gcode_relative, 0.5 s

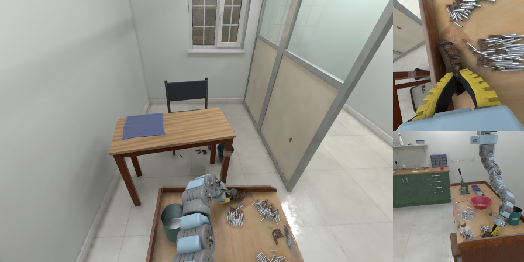R 761 -227 818, 17 -52 -84, -96 12 -26, 3. Base. Camera 305 -11 1630, 78 -10 -62, -13 -99 0

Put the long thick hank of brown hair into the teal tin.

G91 G1 X-7.2 Y8.1 Z43.4 A0.8 B-0.2 C-0.3 S3.7
